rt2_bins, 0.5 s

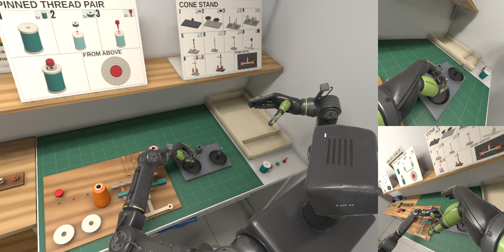R 357 -202 1183, 16 89 -42, 99 -17 0, 96, tips 15 -12 123, 21 106 124, 4 106 125, -13 107 122, -28 104 102. L 469 -31 885, -53 -66 -54, -77 63 -1, 7, tips 16 -35 125, 22 -58 125, 5 -56 125, -10 -43 56, -22 -42 51. Base. Camera 43 415 1681, 53 -48 -70, -56 -81 14

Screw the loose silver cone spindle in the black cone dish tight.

0 128 128 128 128 128 128 0 128 128 128 128 128 128 128 128 128 128 128 128 128 128 128 129 128 129 127 127 129 255 127 152 141 131 118 132 130 118 134 128 128 128 128 128 128 128 128 128
